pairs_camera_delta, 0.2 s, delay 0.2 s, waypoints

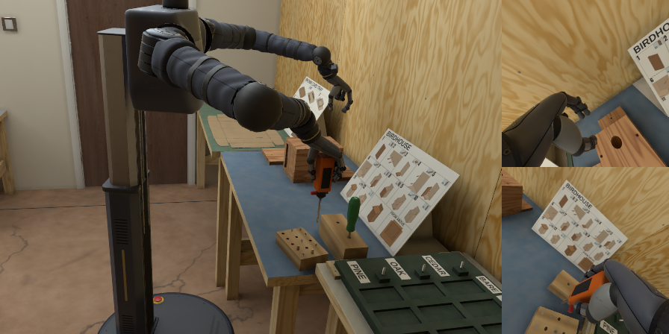R 204 25 1240, -5 92 40, 96 -7 27, 36, tips 16 22 124, 20 72 125, 4 72 125, -13 72 122, -28 68 109. L 346 -232 1719, -12 91 39, -97 -2 -25, 40, tips 15 -19 124, 24 -74 125, 7 -75 126, -10 -40 66, -22 -39 59. Base. Camera 723, 6 -92 -39

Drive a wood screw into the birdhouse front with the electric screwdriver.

R: position x=-33 y=+7 z=-8 rotation rx=+0.0 ry=-2.0 rz=-0.4 grip=-14 thumb thumb_x=+2 thumb_y=+36 thumb_z=-13 index index_x=+0 index_y=-23 index_z=-7 middle middle_x=+1 middle_y=-12 middle_z=-4 ring ring_x=+0 ring_y=-6 ring_z=-2 little little_x=+0 little_y=+0 little_z=+0 | L: position x=+0 y=+0 z=+1 rotation rx=-0.3 ry=+0.3 rz=-0.8 grip=+1 thumb thumb_x=+0 thumb_y=+0 thumb_z=+0 index index_x=+0 index_y=+0 index_z=+0 middle middle_x=+0 middle_y=+0 middle_z=+0 ring ring_x=+0 ring_y=+0 ring_z=+0 little little_x=+0 little_y=+0 little_z=+0 | base forward=+0 left=+0 turn_left=+0.0
